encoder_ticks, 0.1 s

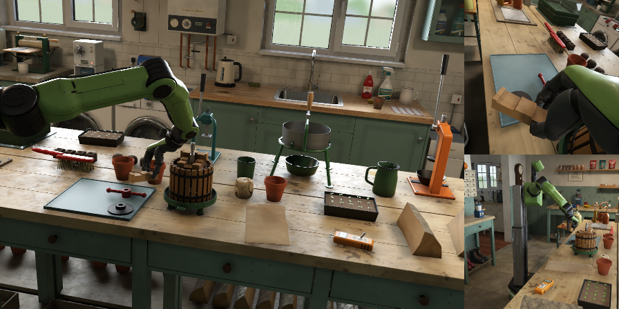R joints -50 116 78 49 96, 442 -437 169, -20 21 -96, 79 61 -3, 23, tips 15 26 125, 24 63 126, 7 63 126, -10 41 59. Torso joints 800. Base. Camera -1048 -606 766, 94 -7 -33, -5 -100 7
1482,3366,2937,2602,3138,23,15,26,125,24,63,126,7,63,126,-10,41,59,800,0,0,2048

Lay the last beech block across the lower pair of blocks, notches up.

1487,3352,2798,2685,3308,7,16,33,123,23,60,125,6,60,125,-10,42,59,800,0,0,2048
